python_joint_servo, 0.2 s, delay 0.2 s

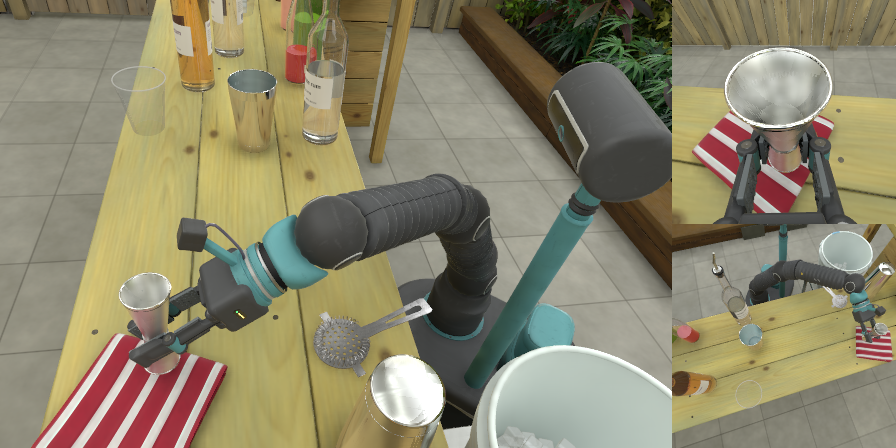R joints -77 29 39 -26 54 -148, 313 731 1030, 53 71 -46, 78 -62 -7, 26. Torso joints 154. Camera 29 889 1499, 31 -65 -69, -85 -52 10
arm.servo_j([-1.345, 0.505, 0.689, -0.458, 0.941, -2.586])
arm.gripper.move(0.026)
torso.move(0.154)

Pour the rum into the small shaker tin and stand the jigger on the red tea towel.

arm.servo_j([-1.366, 0.563, 0.619, -0.402, 0.961, -2.713])
arm.gripper.move(0.000)
